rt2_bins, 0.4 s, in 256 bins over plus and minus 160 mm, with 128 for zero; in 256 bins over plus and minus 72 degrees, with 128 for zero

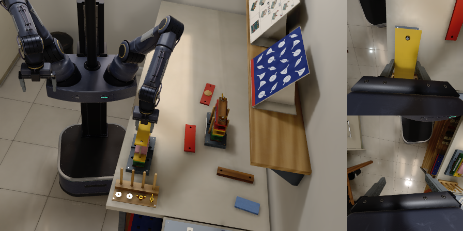R 391 -213 382, 0 0 -100, 0 100 0, 110. L 473 232 198, 0 0 -100, 26 96 -1, 55. Base. Camera 1623 23 1535, -66 19 -72, 15 98 13

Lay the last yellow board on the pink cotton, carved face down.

0 128 128 128 128 128 128 0 128 128 113 128 128 128 162 128 128 128
